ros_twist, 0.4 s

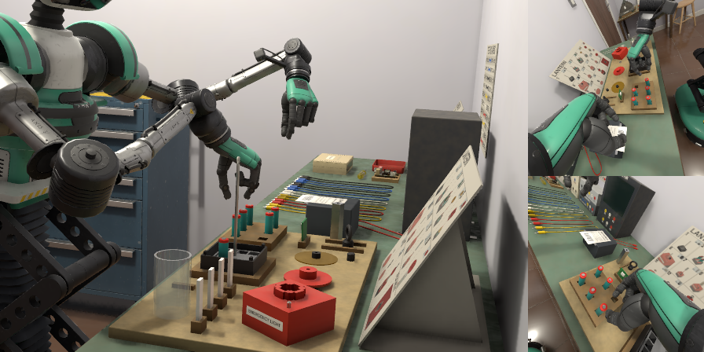R 427 116 131, -10 18 -98, 87 48 0, 15, tips 15 26 124, 16 68 126, 6 43 74, -10 41 66, -22 39 59. L 472 378 233, -15 -8 -99, -46 89 0, 15, tips 15 -26 124, 15 -67 125, 6 -44 75, -10 -40 66, -21 -39 60. Base. Camera 800 -1215 438, -23 95 -19, 97 24 4

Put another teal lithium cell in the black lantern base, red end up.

right_twist: {linear: {x: -0.003, y: 0.011, z: -0.050}, angular: {x: -0.02, y: 0.01, z: 0.03}}
right_gripper: {position: 0.015}
right_thumb: {thumb_x: 0.000, thumb_y: 0.000, thumb_z: 0.000}
right_index: {index_x: 0.000, index_y: 0.000, index_z: 0.000}
right_middle: {middle_x: 0.000, middle_y: 0.000, middle_z: 0.000}
right_ring: {ring_x: 0.000, ring_y: 0.000, ring_z: 0.000}
right_little: {little_x: 0.000, little_y: 0.000, little_z: 0.000}
left_twist: {linear: {x: 0.000, y: 0.000, z: 0.000}, angular: {x: 0.00, y: 0.00, z: 0.00}}
left_gripper: {position: 0.015}
left_thumb: {thumb_x: 0.000, thumb_y: 0.000, thumb_z: 0.000}
left_index: {index_x: 0.000, index_y: 0.000, index_z: 0.000}
left_middle: {middle_x: 0.000, middle_y: 0.000, middle_z: 0.000}
left_ring: {ring_x: 0.000, ring_y: 0.000, ring_z: 0.000}
left_little: {little_x: 0.000, little_y: 0.000, little_z: 0.000}
cmd_vel: {linear: {x: 0.000, y: 0.000}, angular: {z: 0.000}}
